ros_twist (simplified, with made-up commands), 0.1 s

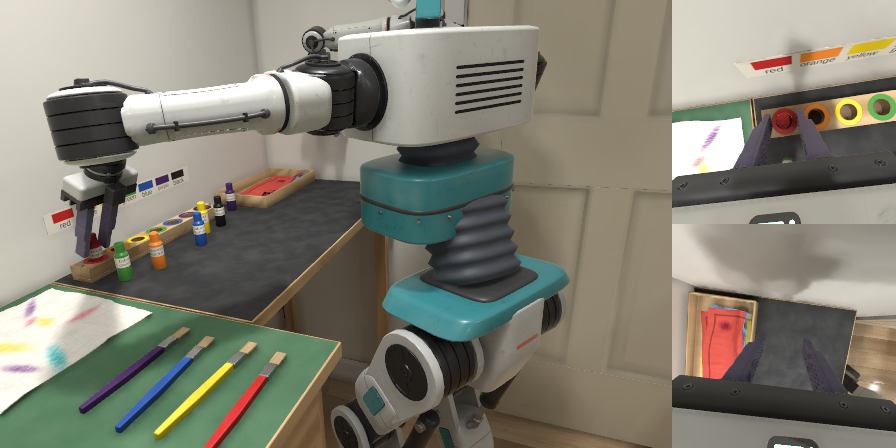R 619 -154 177, 13 -16 -98, -86 -50 -4, 60. L 451 539 61, 37 22 -90, 50 -87 -1, 40. Base. Camera -541 647 397, 77 -54 -34, -59 -80 -5

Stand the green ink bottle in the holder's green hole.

right_twist: {linear: {x: 0.000, y: 0.000, z: 0.000}, angular: {x: 0.00, y: 0.00, z: 0.00}}
right_gripper: {position: 0.060}
left_twist: {linear: {x: -0.029, y: -0.017, z: 0.096}, angular: {x: 0.00, y: 0.00, z: 0.00}}
left_gripper: {position: 0.043}
cmd_vel: {linear: {x: 0.000, y: 0.000}, angular: {z: 0.00}}
